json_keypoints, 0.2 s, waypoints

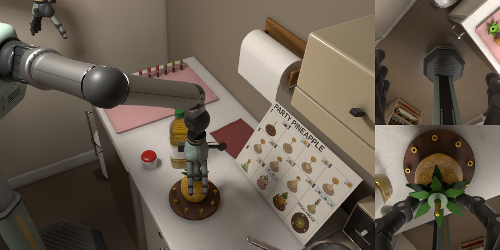R 148 -706 167, 2 1 -100, -92 -40 -2, 48, tips 0 -34 145, 23 97 133, 0 32 147, -23 99 133. L 570 124 309, 0 0 -100, 0 -100 0, 126, tips 0 76 145, 23 -74 147, 0 -74 147, -23 -74 147. Base. Camera -616 -944 1113, 69 24 -68, 33 -94 0
{"right": {"points": [145.4, -706.8, 286.9, 179.1, -692.0, 167.7, 116.5, -719.3, 166.1], "thumb": [0.0, -33.8, 145.2], "index": [23.0, 97.4, 133.4], "middle": [0.0, 32.2, 146.7], "ring": [-23.0, 98.5, 132.8]}, "left": {"points": [570.1, 124.0, 428.6, 569.8, 51.2, 308.4, 569.9, 197.3, 308.7], "thumb": [0.0, 75.7, 144.9], "index": [23.0, -74.1, 146.5], "middle": [0.0, -74.1, 146.5], "ring": [-23.0, -74.1, 146.5]}, "base": [0.0, 0.0, 0.000]}

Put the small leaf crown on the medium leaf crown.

{"right": {"points": [145.4, -706.9, 286.9, 180.3, -691.5, 167.7, 115.4, -719.9, 166.1], "thumb": [0.0, -35.5, 145.5], "index": [23.0, 102.3, 129.1], "middle": [0.0, 33.2, 146.7], "ring": [-23.0, 102.3, 129.0]}, "left": {"points": [569.9, 124.0, 428.7, 569.8, 51.2, 308.6, 569.8, 197.3, 308.8]}, "base": [-0.1, -0.1, 0.000]}
